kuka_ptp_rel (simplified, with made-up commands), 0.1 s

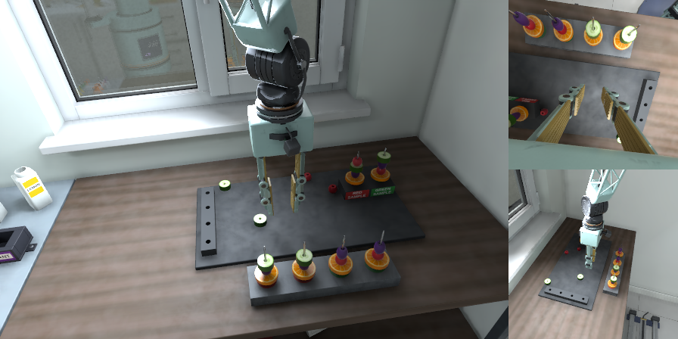R joints 15 46 109 -1 25 -46, 747 -189 115, 0 -1 -100, -53 85 -1, 45. Torso joints 234. Base. Camera 218 -412 659, 69 38 -61, 43 -90 -7

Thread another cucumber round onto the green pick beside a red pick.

PTP_REL {A1 -1.40, A2 0.67, A3 0.32, A4 0.03, A5 -1.01, A6 1.36}
